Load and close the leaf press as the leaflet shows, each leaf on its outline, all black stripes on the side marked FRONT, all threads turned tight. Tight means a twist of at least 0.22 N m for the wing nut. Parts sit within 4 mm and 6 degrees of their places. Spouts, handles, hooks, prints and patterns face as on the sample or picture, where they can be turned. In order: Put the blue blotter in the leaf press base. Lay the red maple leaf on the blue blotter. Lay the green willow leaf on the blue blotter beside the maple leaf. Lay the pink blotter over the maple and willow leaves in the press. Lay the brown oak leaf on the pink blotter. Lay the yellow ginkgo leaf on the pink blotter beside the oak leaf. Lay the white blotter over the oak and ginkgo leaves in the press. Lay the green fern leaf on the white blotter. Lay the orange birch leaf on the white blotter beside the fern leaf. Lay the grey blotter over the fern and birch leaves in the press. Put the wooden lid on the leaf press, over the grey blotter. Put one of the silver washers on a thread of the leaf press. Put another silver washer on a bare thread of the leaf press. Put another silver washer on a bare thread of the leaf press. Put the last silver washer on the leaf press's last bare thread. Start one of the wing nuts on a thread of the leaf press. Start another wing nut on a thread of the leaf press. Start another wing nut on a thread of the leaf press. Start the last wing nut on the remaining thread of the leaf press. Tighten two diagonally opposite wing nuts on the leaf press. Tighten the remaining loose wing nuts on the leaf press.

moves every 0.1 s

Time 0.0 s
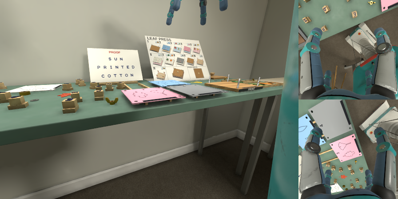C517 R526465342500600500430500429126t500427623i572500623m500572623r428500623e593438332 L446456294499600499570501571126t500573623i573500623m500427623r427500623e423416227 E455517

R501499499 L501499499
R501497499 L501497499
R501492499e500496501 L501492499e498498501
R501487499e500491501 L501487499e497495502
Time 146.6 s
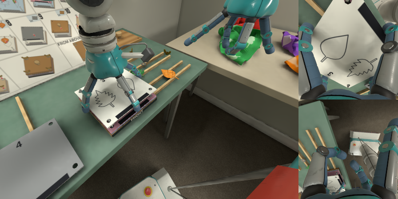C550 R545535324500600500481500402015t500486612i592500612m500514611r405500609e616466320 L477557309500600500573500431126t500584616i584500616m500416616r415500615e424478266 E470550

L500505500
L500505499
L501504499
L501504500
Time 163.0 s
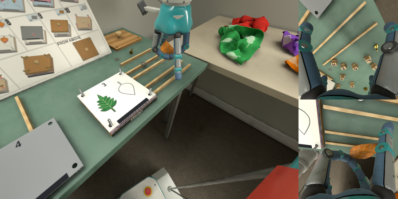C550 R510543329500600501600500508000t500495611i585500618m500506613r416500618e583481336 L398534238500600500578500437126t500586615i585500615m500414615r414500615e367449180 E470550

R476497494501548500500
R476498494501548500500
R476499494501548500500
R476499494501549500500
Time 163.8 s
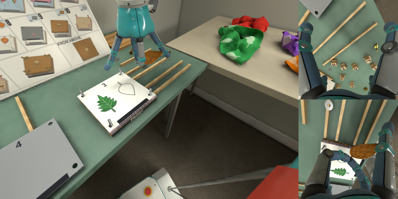C550 R489543324503600500521500402000t500495611i585500618m500506613r416500618e561492335 L398535238500600500578500437126t500586615i585500615m500414615r414500615e367449180 E470550

R476499495501548499500
R476500494500548500500
R477503494500547500500
R480510495500542500500
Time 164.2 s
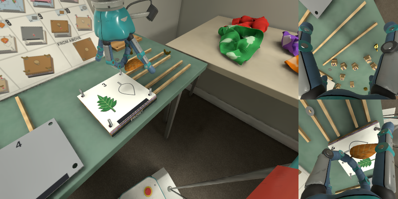C550 R480544322504600498460500408000t500495611i585500618m500506613r416500618e550497331 L398535238500600500578500437126t500586615i585500615m500414615r414500615e367449180 E470550

R483517496501535500500
R491521497501521500500
R497520498500508500500
R500514499
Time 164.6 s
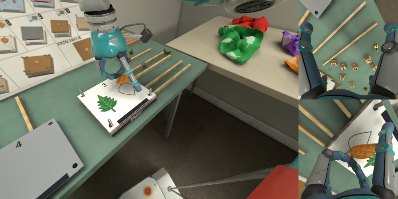C550 R475553321504600497432500427000t500495611i585500618m500506613r416500618e546503327 L398535238500600500578500437126t500586615i585500615m500414615r414500615e367449180 E470550

R501507500
R501503500
hold
R500500499
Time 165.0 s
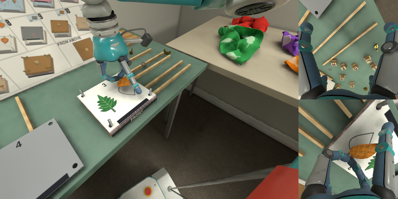C550 R475555321503600497432500427000t500495611i585500618m500506613r416500618e546504327 L398535238500600500578500437126t500586615i585500615m500414615r414500615e367449180 E470550

R500499499
hold
hold
R500504499500495500500
R500510499500490500500
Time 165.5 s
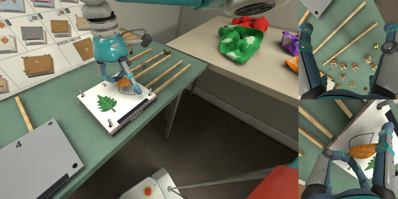C550 R475556321503600497432500426000t500495611i585500618m500506613r416500618e546504326 L398535238500600500578500437126t500586615i585500615m500414615r414500615e367449180 E470550

R500510499500492500500t500503498m500493494r495500497
R501506500
hold
R501500499500500500500
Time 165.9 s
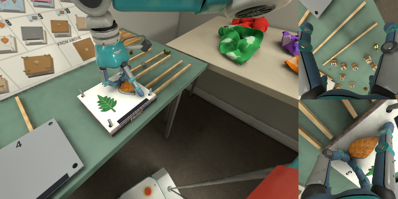C550 R475560321504600497439500421000t500495612i585500618m500506612r414500617e546505326 L398535238500600500578500437126t500586615i585500615m500414615r414500615e367449180 E470550

hold
hold
Rt500502499i501500500m500496498r499500499
Rt500501500m500499500r501500500
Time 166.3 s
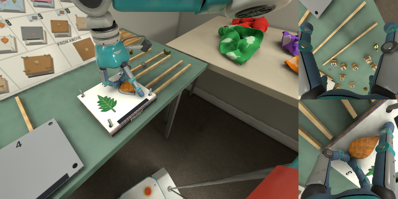C550 R475560321504600497439500420000t500495612i585500617m500506612r414500617e546505326 L398535238500600500578500437126t500586615i585500615m500414615r414500615e367449180 E470550

Rt500498500m500502500
Rt500497500i501500499m500503500r499500499
R500499500t500495500i502500498m500505500
Rt500492500i503500498m500507500r495500496
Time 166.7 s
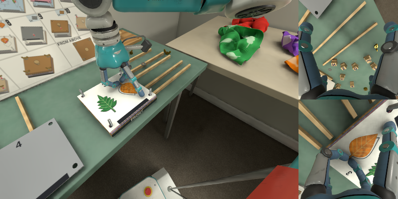C550 R475560321504600497439500421005t500491612i586500616m500509612r417500619e546505326 L398535238500600500578500437126t500586615i585500615m500414615r414500615e367449180 E470550

Rt500494499i507500495r493500495
Ri507500495m500504499r488500491
Ri506500495
Ri504500496r492500494
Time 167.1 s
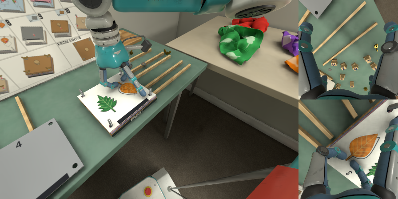C550 R475560321504600497439500420014t500486611i593500611m500514611r409500613e546505326 L398535238500600500578500437126t500586615i585500615m500414615r414500615e367449180 E470550

Ri503500497r497500497
Ri503500497r497500497
Rr496500497
hold
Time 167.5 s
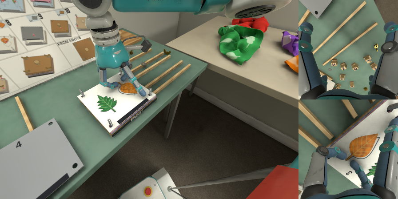C550 R475560321504600497439500420015t500486611i593500611m500514611r405500610e546505326 L398535238500600500578500437126t500586615i585500615m500414615r414500615e367449180 E470550

hold
R501491499501500501500
R501485498502500503500
R501485499502500503500
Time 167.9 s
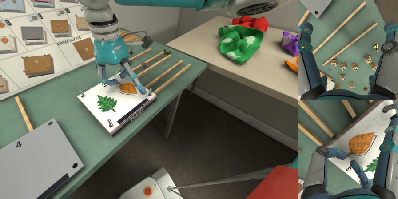C550 R475556321501600499439500420015t500486611i593500611m500514611r404500609e547504327 L398535238500600500578500437126t500586615i585500615m500414615r414500615e367449180 E470550

R501491499
R500494499501500501500
hold
hold
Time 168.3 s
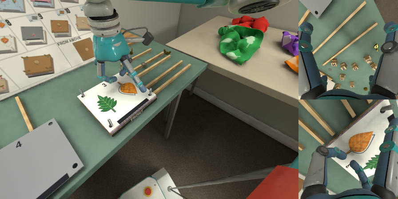C550 R475554321500600500439500420015t500486611i593500611m500514611r404500609e548503327 L398535238500600500578500437126t500586615i585500615m500414615r414500615e367449180 E470550

hold
R500505500
R500512500
R501513499
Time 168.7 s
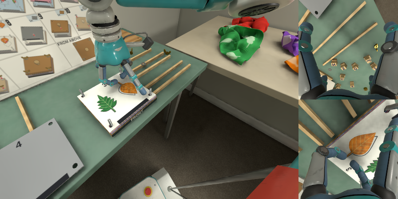C550 R475558321500600500439500421015t500486611i593500611m500514611r404500609e548504327 L398535238500600500578500437126t500586615i585500615m500414615r414500615e367449180 E470550

R501509499
R500504499
hold
R501499500
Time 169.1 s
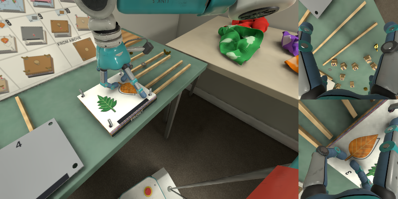C550 R475560321500600500439500421015t500486611i593500611m500514611r404500609e548505326 L398535238500600500578500437126t500586615i585500615m500414615r414500615e367449180 E470550

R501499500
hold
hold
hold
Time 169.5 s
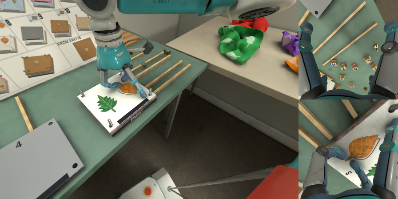C550 R475560321500600500439500421015t500486611i593500611m500514611r404500609e548505326 L398535238500600500578500437126t500586615i585500615m500414615r414500615e367449180 E470550

R500499499t500504500m500496500
Rt500505500m500495500
hold
Rt500505500m500495500
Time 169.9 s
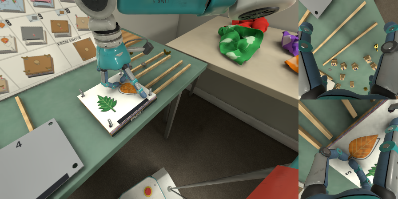C550 R475560321500600500439500420007t500491611i593500611m500510611r404500609e548505326 L398535238500600500578500437126t500586615i585500615m500414615r414500615e367449180 E470550

Rt500505500m500495500
Rt500505500m500495500
R501500500t500504500m500495500
Rt500502499i502500498m500497498r501500501
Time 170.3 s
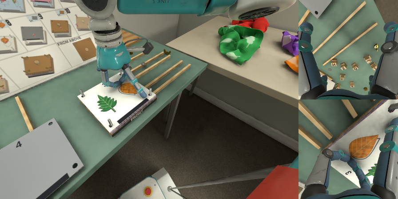C550 R475560321500600500439500420000t500495612i593500611m500507612r404500609e548505326 L398535238500600500578500437126t500586615i585500615m500414615r414500615e367449180 E470550

Rt500503497i500500499m500495496r504500503
Ri498500501r505500504
Rt500504497i498500502m500494496r505500504
Rt500504498i497500502r505500504
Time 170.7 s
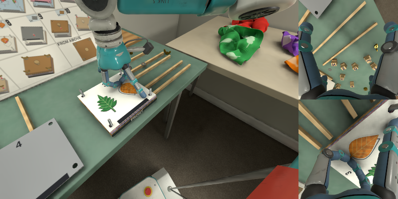C550 R475560321500600500439500421000t500495611i592500612m500507611r409500612e548505326 L398535238500600500578500437126t500586615i585500615m500414615r414500615e367449180 E470550

Rr505500504
Ri497500502r506500504
hold
R500500500
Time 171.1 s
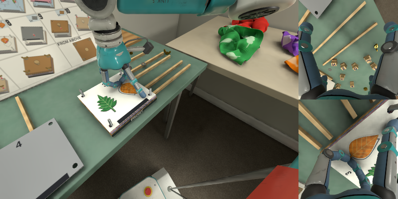C550 R475560321500600500439500421000t500495612i590500614m500507612r415500617e548505326 L398535238500600500578500437126t500586615i585500615m500414615r414500615e367449180 E470550

Rr503500502
hold
hold
R500499500
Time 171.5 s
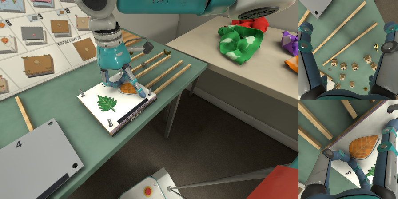C550 R475560321500600500439500421000t500495612i590500614m500507612r417500618e548505326 L398535238500600500578500437126t500586615i585500615m500414615r414500615e367449180 E470550

R500498500500501500500
R500497500
R500497499500502500500
R500496500500503500500
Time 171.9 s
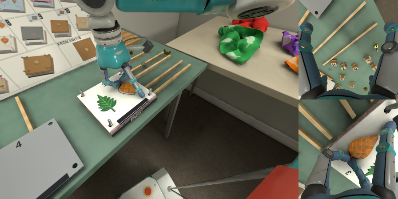C550 R475559321501600499437500422000t500495612i586500616m500507612r417500618e548505326 L398535238500600500578500437126t500586615i585500615m500414615r414500615e367449180 E470550

R500495500500503500500
R500494500500503499500
R500493500499503499500
R500493500499503499500
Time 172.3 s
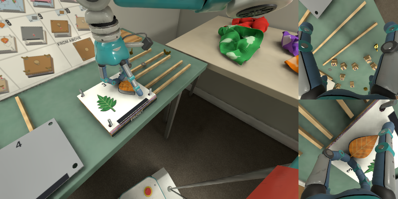C550 R475557321502600498434500425000t500495612i585500617m500507612r417500618e547504326 L398535238500600500578500437126t500586615i585500615m500414615r414500615e367449180 E470550

R500494500499503499500
R500496499
R501496499500502500500
hold
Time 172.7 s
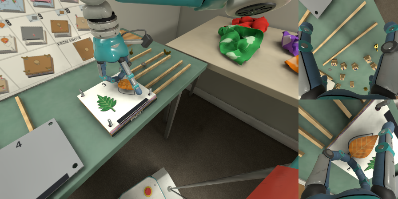C550 R475556321503600497431500427000t500495612i585500617m500507612r417500618e547504326 L398535238500600500578500437126t500586615i585500615m500414615r414500615e367449180 E470550

R501498500500501500500
hold
hold
R499504499500499500500
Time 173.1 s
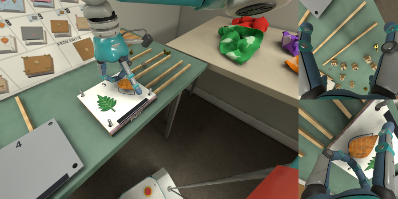C550 R475556321503600497431500427000t500495612i585500617m500507612r417500618e547504327 L398535238500600500578500437126t500586615i585500615m500414615r414500615e367449180 E470550

R499510499
R499510499500499500500
R499506499
hold
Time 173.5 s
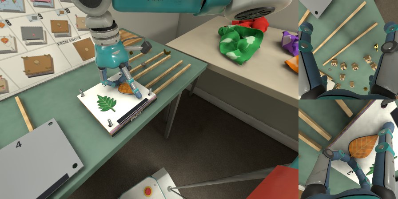C550 R475560321503600497432500427000t500495612i585500617m500507612r417500618e546505325 L398535238500600500578500437126t500586615i585500615m500414615r414500615e367449180 E470550

hold
R501499500
hold
Rt500503498i502500499m500496498
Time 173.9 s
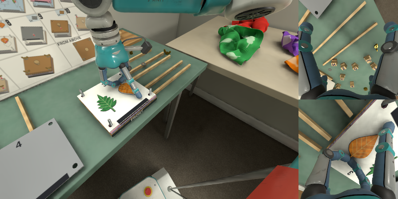C550 R475560321503600497432500427000t500495612i586500617m500507612r417500618e546505325 L398535238500600500578500437126t500586615i585500615m500414615r414500615e367449180 E470550

Rt500501499i501500499m500498499
Rt500499500i501500500m500501500
Rt500497500m500502500
Rt500496500i502500498m500504500
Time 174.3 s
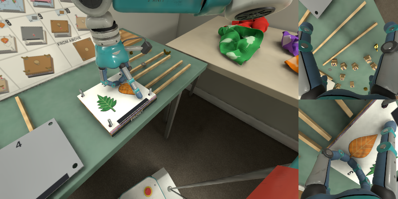C550 R475560321503600497432500427000t500494612i587500616m500508612r417500618e546505325 L398535238500600500578500437126t500586615i585500615m500414615r414500615e367449180 E470550

Rt500495500i499500501m500505500
Rt500493500i502500499m500506500r494500496
Ri508500494r490500493
Ri506500495r490500493
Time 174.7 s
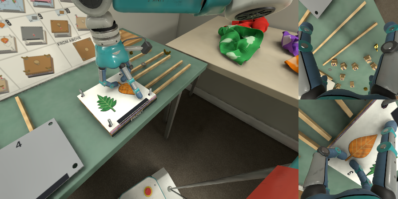C550 R475560321503600497432500427012t500488612i588500616m500513612r413500616e546505325 L398535238500600500578500437126t500586615i585500615m500414615r414500615e367449180 E470550

Ri509500493r492500494
Ri505500496m500500499r495500496
Rt500500499i504500496r497500497
Rr498500498
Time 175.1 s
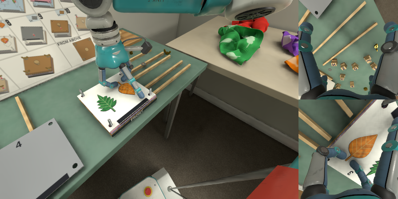C550 R475560321503600497432500427014t500486612i596500609m500514611r405500610e546505325 L398535238500600500578500437126t500586615i585500615m500414615r414500615e367449180 E470550

hold
Ri503500497
Ri503500497 E502500
E519500
Ri503500497 E548500
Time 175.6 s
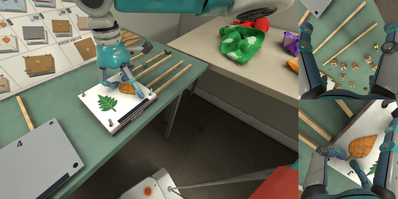C550 R477560322503600497431500428014t500486611i593500611m500513611r404500609e548505325 L398535240500600500576500435126t500586615i585500615m500414615r414500615e366449182 E471550

E579500
E598500
E596500
E572500
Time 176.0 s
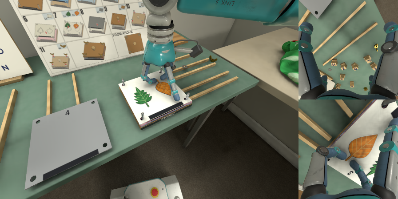C550 R509560324502600496410500457014t500486611i593500611m500513611r404500609e577505301 L407535275500600500548500413126t500586615i585500615m500414615r414500615e356449233 E492550

hold
hold
hold
hold
